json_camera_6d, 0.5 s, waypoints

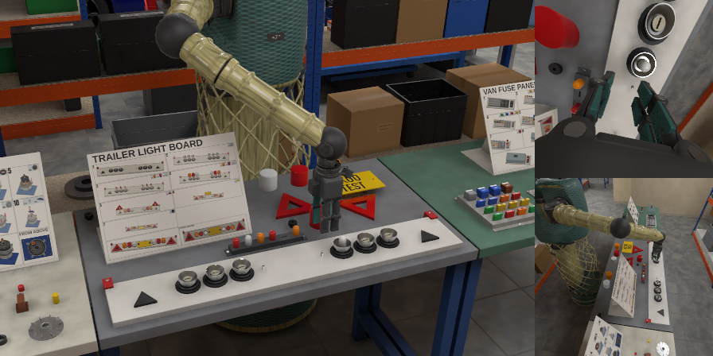R 157 116 1733, -1 88 48, 35 45 -82, 40. Base. Camera 1058, 1 -87 -49
{"arm": {"position": [0.157, 0.116, 1.733], "rotation": [0.938, -0.161, 0.307, 0.346, 0.449, -0.824], "gripper": 0.040}, "base": [0.000, 0.000, 0.000]}

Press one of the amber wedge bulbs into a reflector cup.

{"arm": {"position": [-0.021, 0.127, 1.781], "rotation": [0.938, -0.164, 0.306, 0.347, 0.456, -0.819], "gripper": 0.040}, "base": [0.000, 0.000, 0.000]}
